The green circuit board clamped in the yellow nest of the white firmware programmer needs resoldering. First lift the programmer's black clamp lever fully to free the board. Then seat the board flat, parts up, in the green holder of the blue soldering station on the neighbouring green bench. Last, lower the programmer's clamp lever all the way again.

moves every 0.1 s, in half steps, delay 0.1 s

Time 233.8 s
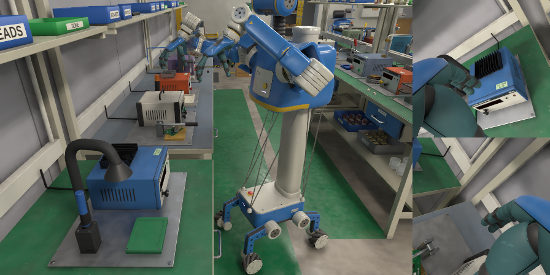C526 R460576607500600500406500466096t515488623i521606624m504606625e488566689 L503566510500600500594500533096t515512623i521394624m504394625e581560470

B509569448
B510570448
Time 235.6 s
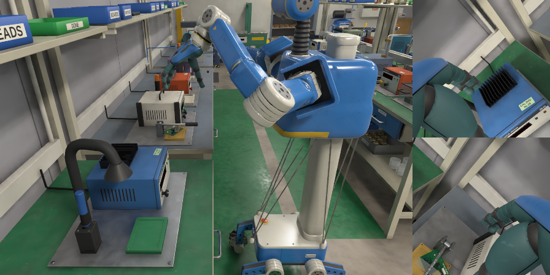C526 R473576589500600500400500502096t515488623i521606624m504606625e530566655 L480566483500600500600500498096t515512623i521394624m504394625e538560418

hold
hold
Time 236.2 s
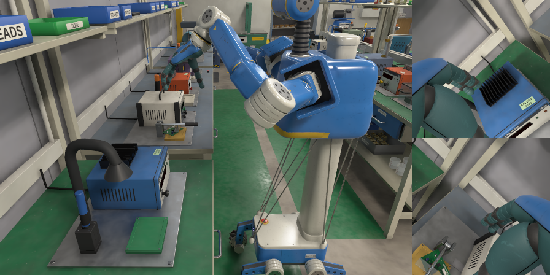C526 R473577588500600500400500503096t515488623i521605624m504606625e530566655 L480566482500600500600500498096t515512623i521394624m504394625e538560418

R507536505493520507500t500511501m500488500
R505544507491524509500t500513500i500488500m500488500
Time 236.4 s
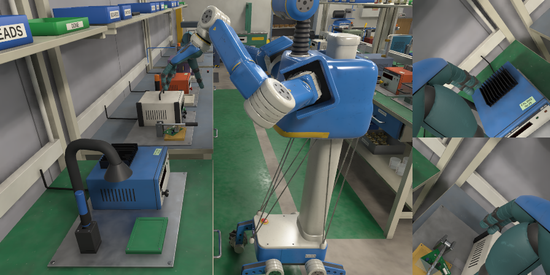C526 R474580588497600498400498510084t515498624i521595626m504597625e532565657 L480566482500600500600500498096t515512623i521394624m504394625e538560418

R499554508489530510500t500511500i500489500m500488500
R493560509489534510500t500512500i500488500m500488500
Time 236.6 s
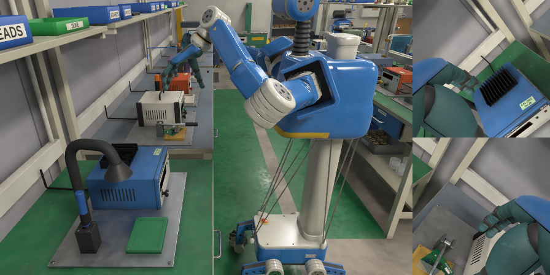C526 R474585589494600495402495519071t515504624i521589626m504590625e534568659 L480566482500600500600500498096t515512623i521394624m504394625e538560418

R489562508489536512500t500514500i500489500m500488500
R489562508489536512500t500512500i500489500m500488500
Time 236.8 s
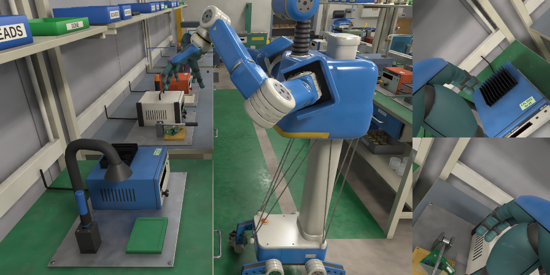C526 R472592590489599492405492531056t515512624i521581626m504582625e534571659 L480566482500600500600500498096t515512623i521394624m504394625e538560418

R489562508489536512500t500510500i500488500m500488500
R489560508489538512500t500508500i500494500m500495500
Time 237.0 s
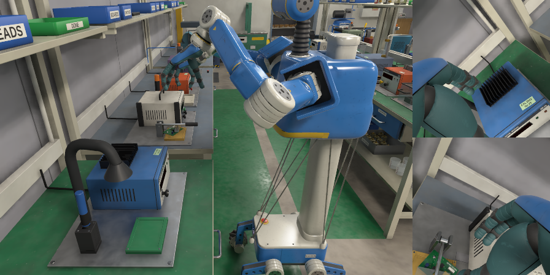C526 R471596590486599491409491540044t515517624i521576626m504577625e534573659 L480566482500600500600500498096t515512623i521394624m504394625e538560418

R493558507488538514500t500502500i500495500m500495500
R497558506488536514500t500503500e495532491
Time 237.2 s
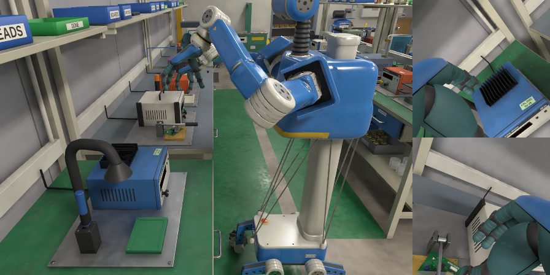C526 R469603591481597489415489552036t515522624i521571626m504573625e533576658 L480566482500600500600500498096t515512623i521394624m504394625e538560418

R501556506489536512500t500502499i500496499e493522491
R505554505489536512500t501512498i500492498m500496499e491512491
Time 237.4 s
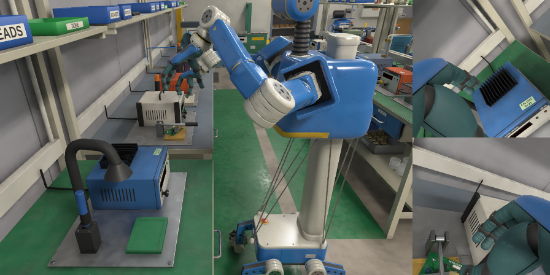C526 R469609591475596488423488563033t515522624i521570626m504570625e533580658 L480566482500600500600500498096t515512623i521394624m504394625e538560418

R509552505489538512500t500503500i500498500m500499500e486510486
R514552502489538512500t500507499i500496499m500497499e484510484
